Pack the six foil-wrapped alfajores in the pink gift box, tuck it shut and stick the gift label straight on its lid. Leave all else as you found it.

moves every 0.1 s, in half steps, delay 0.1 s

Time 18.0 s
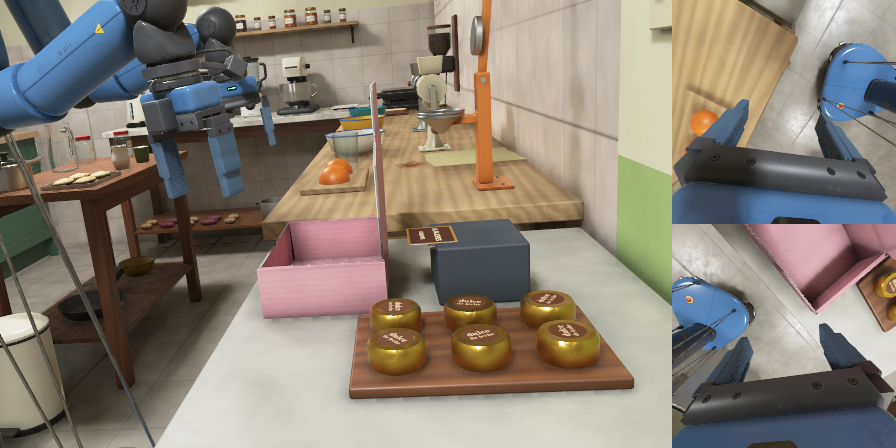C514 R455536438511599504580494441094e378502463 L452536543513599492403511477094e368497564

hold
B500497499
B501490496
B503480491
B504470486
B505461483
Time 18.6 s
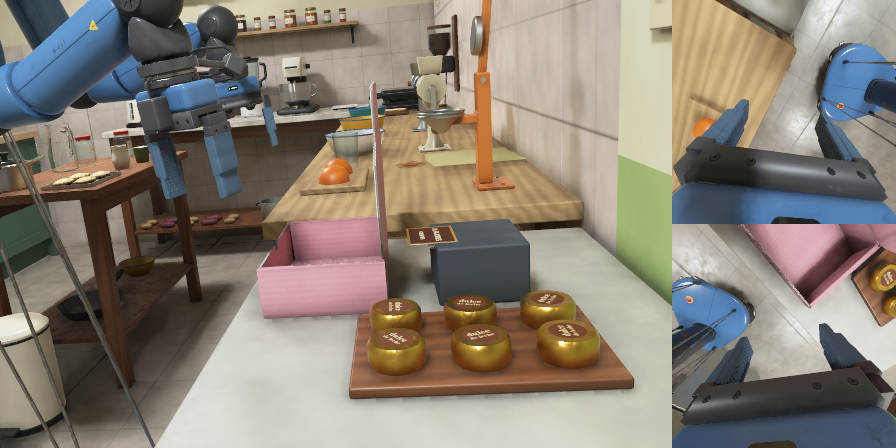C514 R455535429511599503579493439094e379502455 L455536534513599491403511480094e372497556

B506454480
B506449478
B506446476
B507444475
B507445475
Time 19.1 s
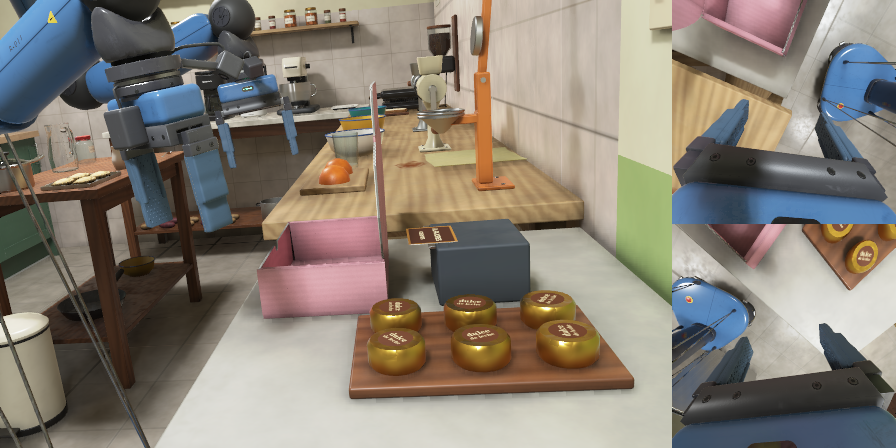C514 R459536391511599503573494432094e385502425 L468536496512599490401511488094e387497526

B506446475
B506449477
B506454479
B505461482
B504469486
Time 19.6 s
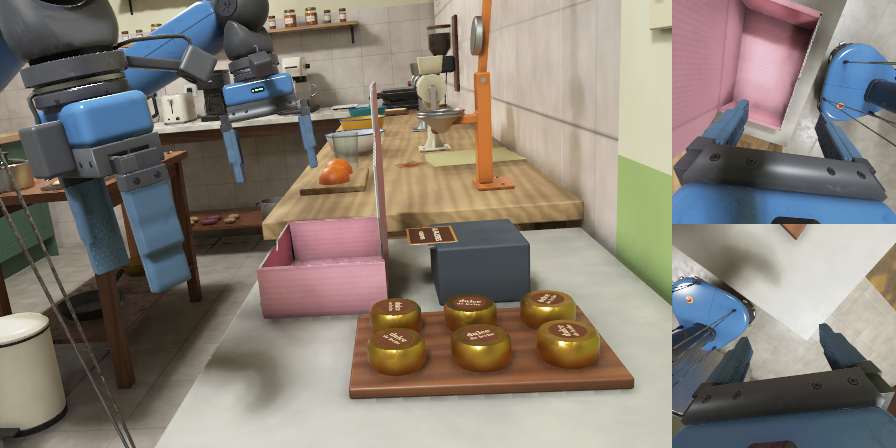C514 R458536355511599502567494426094e387502396 L476536458511599490401511497094e398497496

B503478490
B501487494
hold
hold
hold
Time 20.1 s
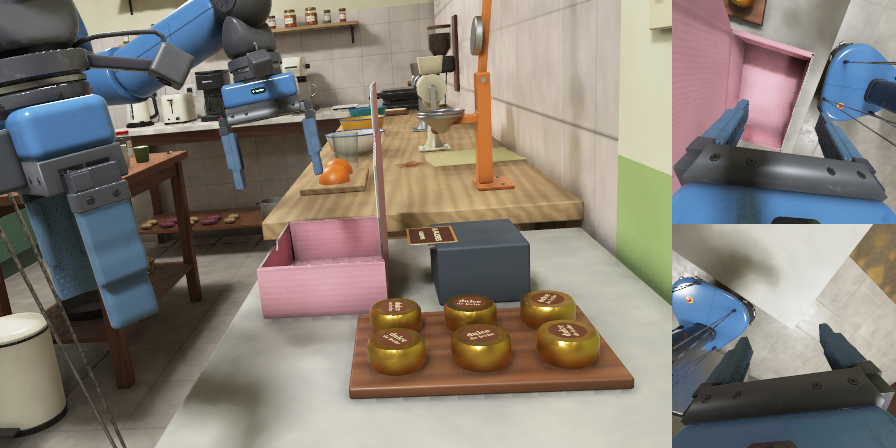C514 R457536347511599502566494425094e387502389 L477536450511599489401511499094e400497489

hold
hold
hold
R506500505502486499473 L505494506499512498460 B500500500
R516500518504470495500 L510488517496524495460
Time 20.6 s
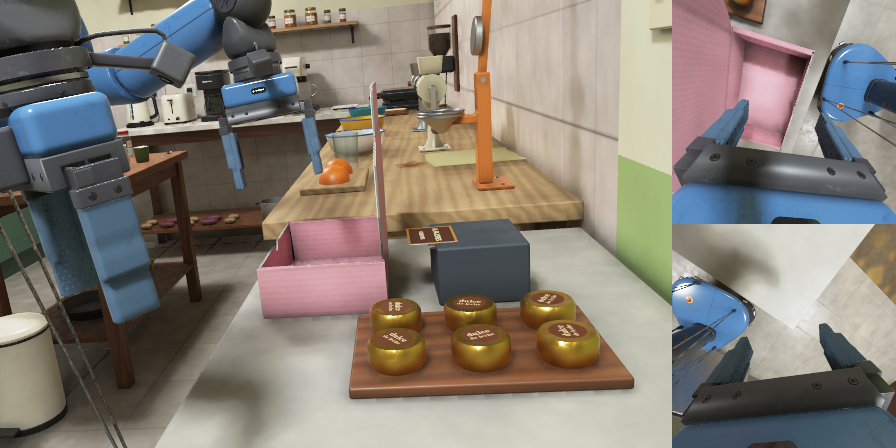C514 R458536347511599503569494428094e388502389 L478535451511599488401511503094e400497490

R524498529504454492500 L515484526496534491460
R529498536503442490500 L517482532493542488500
R531498539504438489500 L519480533493546488460
R532500536504438489500 L521478532495548486460
R532500533503440488500 L523476531495548484473
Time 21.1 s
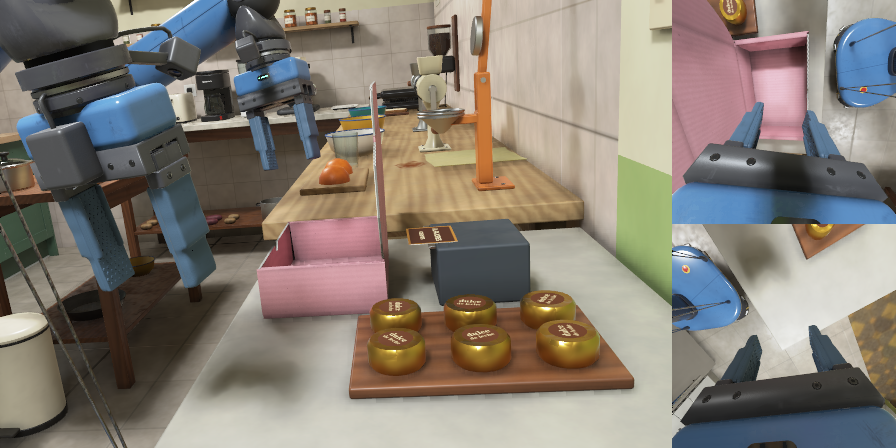C514 R466536357516598513595488472067e390501388 L482530460515596478411523539052e400497494

R532500533502438486500 L521478532497548482500
R532498536501438484500 L521478534497548482500
R530498537500440483500 L521476534497548482500
R532498536500440483500 L521476534497548480500
R532498536500440483500 L521478534497548480500
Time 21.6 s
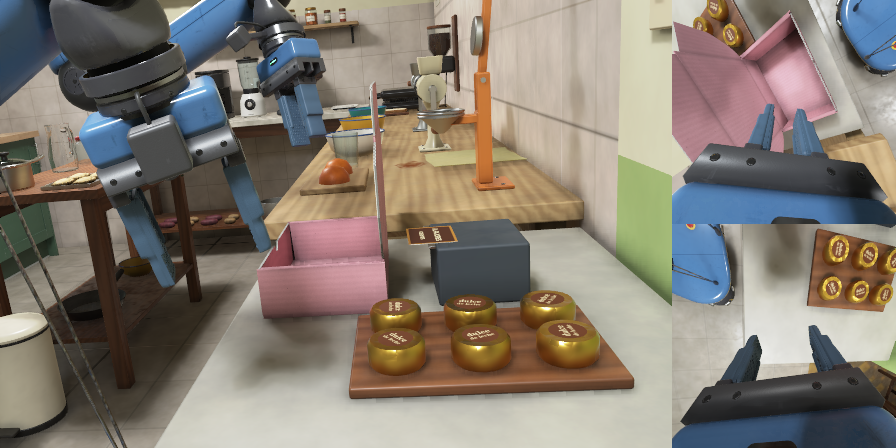C514 R475536367519595524592474529067e394501387 L488524469519592467443538573029e403497498

R531498535498440481500 L521478534499548478500
R532500533497440480500 L521478534501546477500
R532498533496440478500 L521476534499546476500
R531498535495440476500 L521476534499546476500
R531498535495442476500 L521478534501544474500
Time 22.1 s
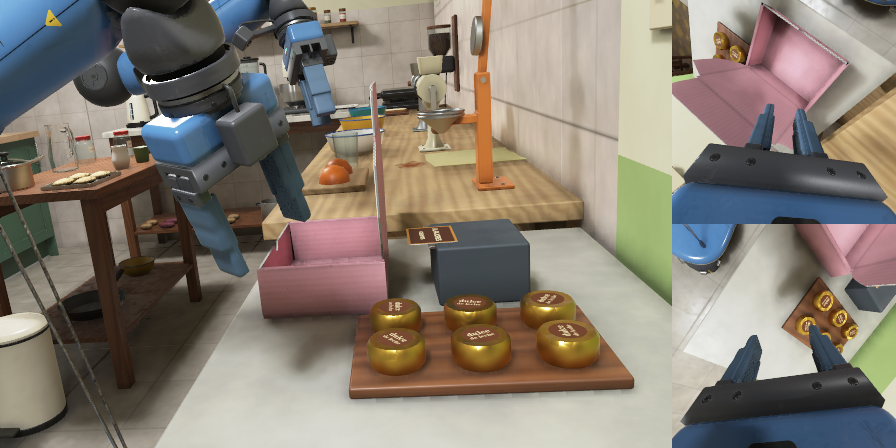C514 R483536376521592533555461574067e399500386 L494518478521587456489546588029e407495503

R531498535494442475500 L521478534503544473500
R531498535493442473500 L521476534501544472500
R532500533493444473500 L521476534501544472500
R532498533493444473500 L521476534503542470500
R532498533491446472500 L521478534503540468500
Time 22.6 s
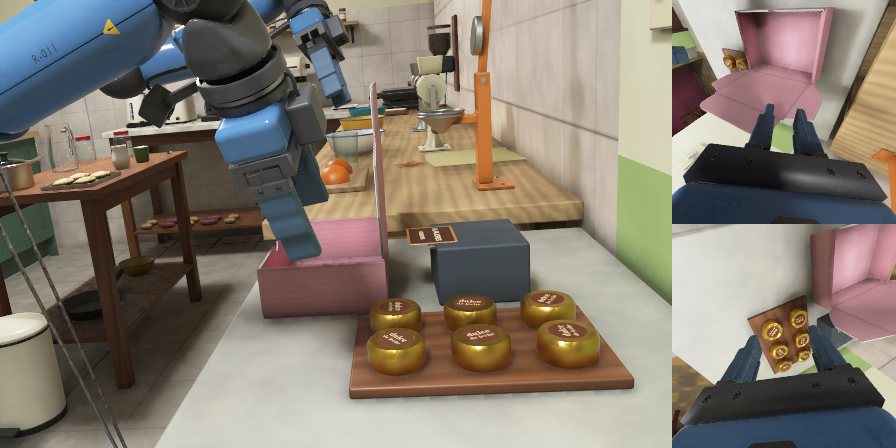C514 R492535386524589539498461592067e404498387 L500511488525582448537541583029e412493508

R531500535490446470500 L521476534503540468500
R531498535490446470500 L520476537503540468500
R532498533491446467500 L520476537505540466500
R532498533489446466500 L521476534505538466500
R531498535489448466500 L518478531505536466500
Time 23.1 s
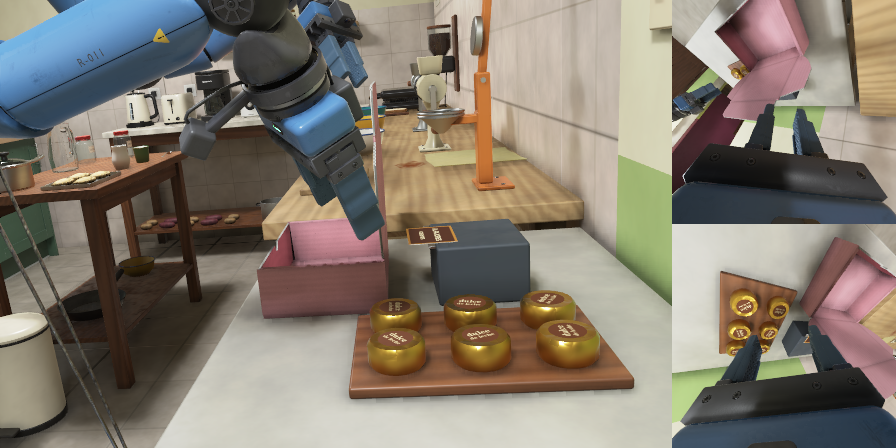C514 R501535395528585544443478579067e408497388 L506505498528575441576520562029e417489514

R531498532489450466500 L518480531505532469500
R525498527491458472500 L515482526504528472500
R517498520493470480500 L512486519503520478500
R509500508496486488500 L506492511502510489500
R502498503499496496500 L502496503500504497500
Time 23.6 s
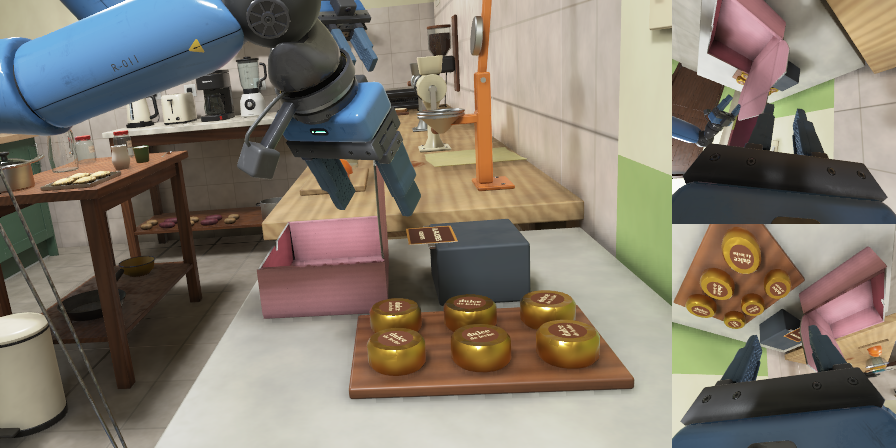C514 R507535402532582548417500556067e410496389 L509501504531571436590500544029e420487518

hold
L499500498
hold
hold
R500504500 L500504500
R500516500e500516500 L500514500e500516500
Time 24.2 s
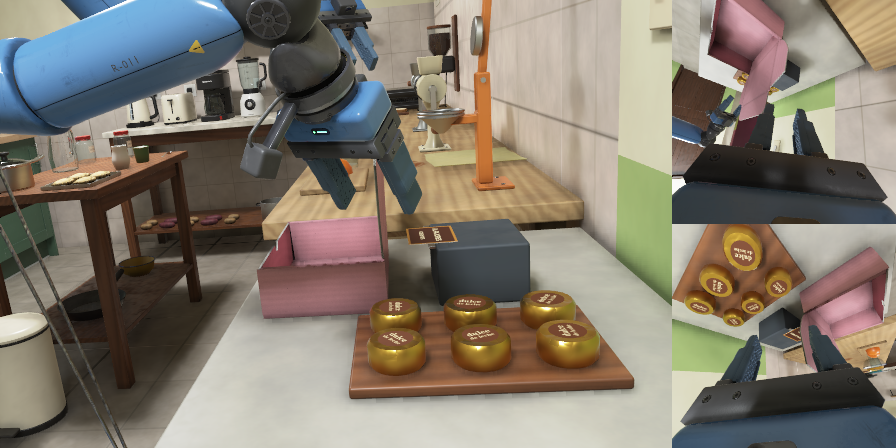C514 R507535402532582548417500556067e410496389 L510501504531571436590500543029e420487518

R499530498e500534500 L498530501e500534500
R499544498e500544500 L500544500e497544500
R500552500e498542501 L500552500e496544498
R500550500e498540501 L500550500e496542498
R500540500e500540500 L500540500e500540500
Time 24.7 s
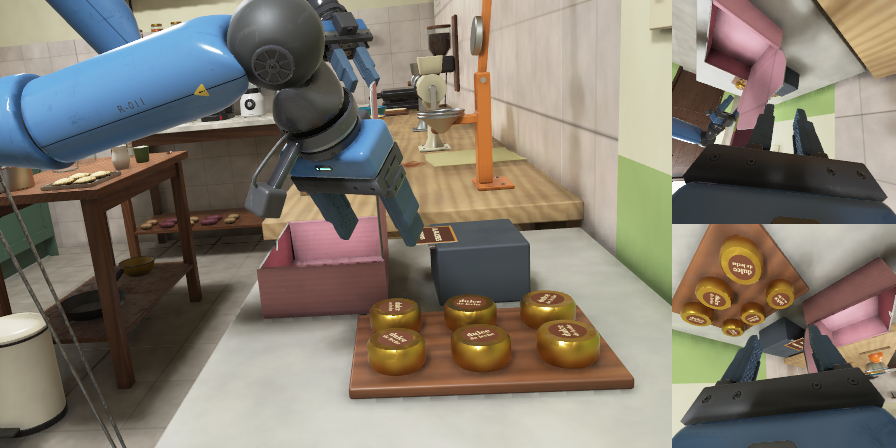C514 R507546402532582548417500556067e410507389 L509512504531571436590500543029e419497518

R500538500e500540500 L500538500e500542500
R500536500e500542500 L500536500e500542500
R498536501e500542500 L500536500e500542500
R500528500e500540500 L500526500e503538500
Re500522500 L500512500
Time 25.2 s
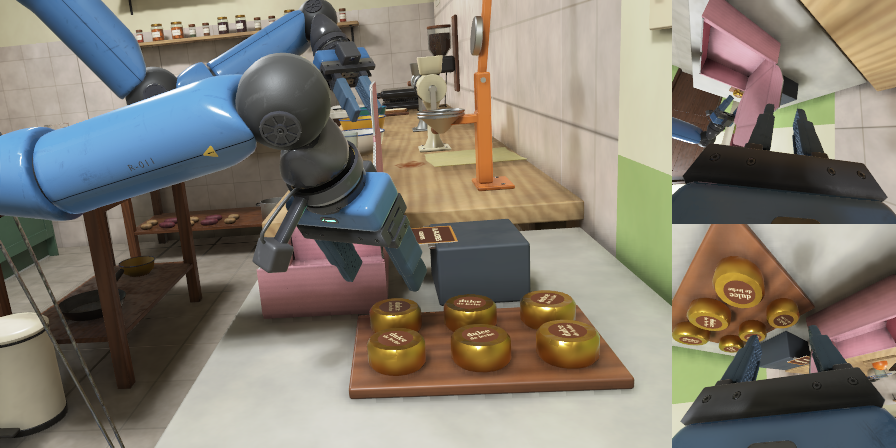C514 R507557402532582548417500556067e410518389 L509523504531571436590500544029e420509518

hold
hold
hold
hold
R502514506
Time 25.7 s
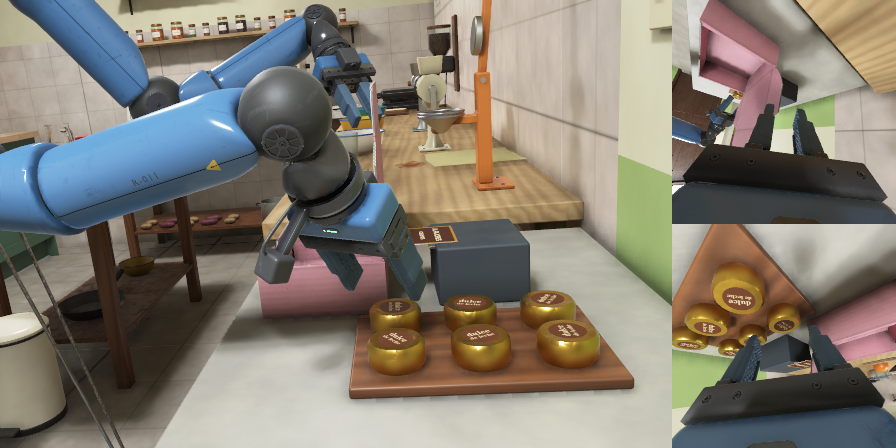C514 R507557402532582548417500556067e411519388 L509523504531571436590500543029e420509518

R504528512
R506536515
R508538517499500498496
R509534516
R508528514
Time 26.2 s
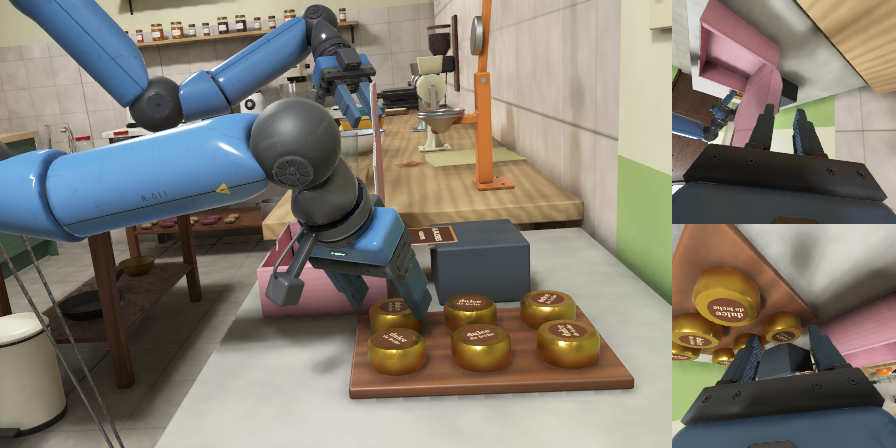C514 R509566405532582548417500556067e411519390 L510523504531571436590500544029e420509518

R505514506
R501504502500500500496
hold
R500500500500500500496
hold
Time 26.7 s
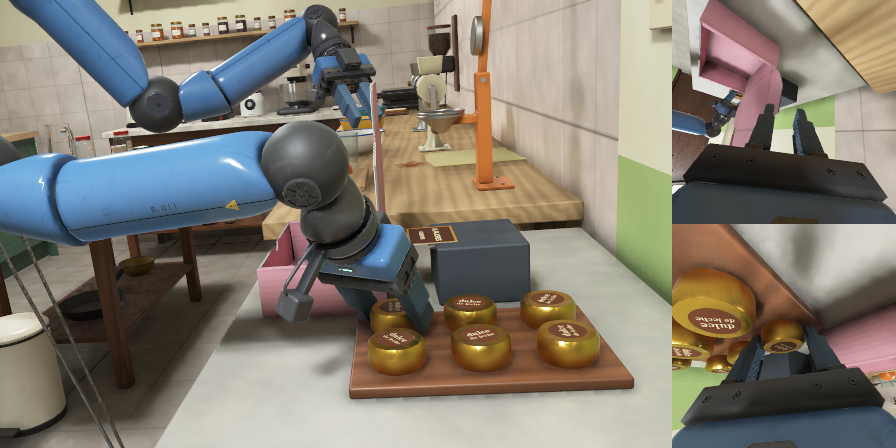C514 R510568407532582548417500556055e412518390 L510523504531571436590500543029e420509518

R499500498500500500496
hold
hold
hold
R496482495
R490464493500502500500
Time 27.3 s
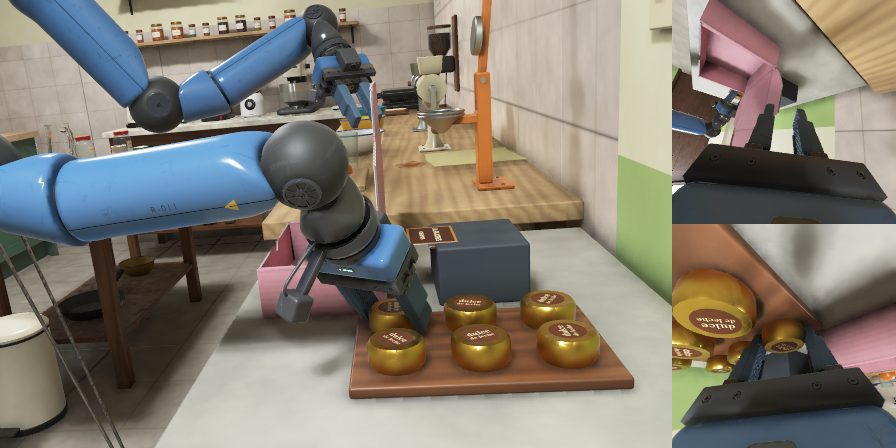C514 R510567406532582548417500556055e412518390 L510523504531571436590500544029e420509518

R480450497500508500500
R469444508500514500500
R457450527500522500500
R451460541500530500500
R453468555500534500500
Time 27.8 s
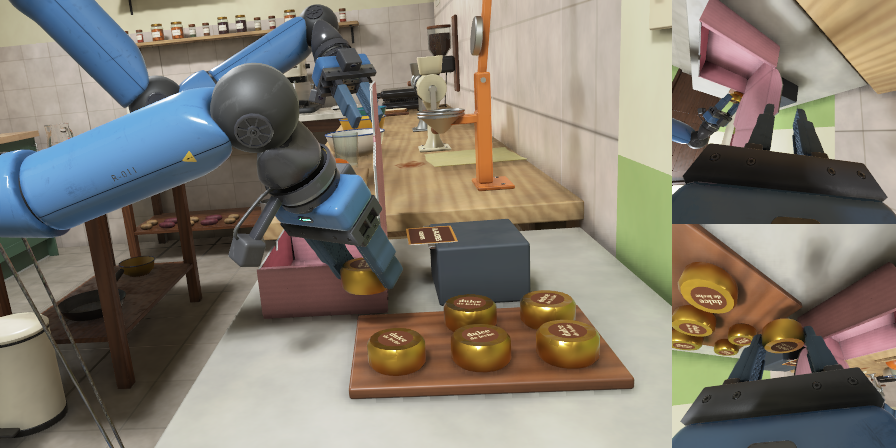C514 R501554410540582541428501570055e399522393 L510523504531571436590500543029e420509518

R464472559500534500500
R478480564502534499500
R491488572503534500500
R504494579501534502500
R512498583500534500500
